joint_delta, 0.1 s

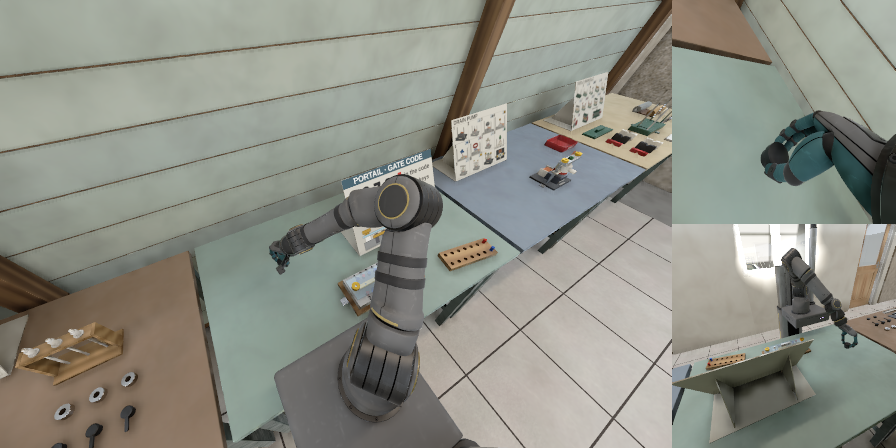R joints 50 42 56 124 70 -15 -107, 485 57 97, 0 0 -100, 93 36 0, 27, tips 13 20 104, 20 59 106, 5 60 105. Torso joints 592. Base. Camera 9 119 764, 59 -33 -74, -49 -87 0

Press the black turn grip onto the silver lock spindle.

R673461542586398527572485t502519495i499490498m500491497 B500500500
